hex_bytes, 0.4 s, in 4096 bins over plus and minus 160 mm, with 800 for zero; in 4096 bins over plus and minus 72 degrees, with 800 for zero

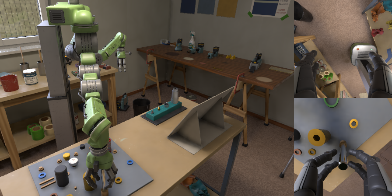R -156 649 591, 0 100 0, 100 0 -8, 27, tips 19 -21 146, 18 22 146, -18 21 146, -18 -22 147. L -207 583 1778, 0 100 0, 25 0 -97, 126, tips 18 74 147, 18 -74 147, -18 -74 147, -18 74 147. Base. Camera 751, 1 44 90, 100 -2 0

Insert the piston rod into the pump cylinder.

8048038057F68067FFD477FF8437FF8007C58018007C580180083B7F8800800800800800800000800800800800800800800800800800800800800800800
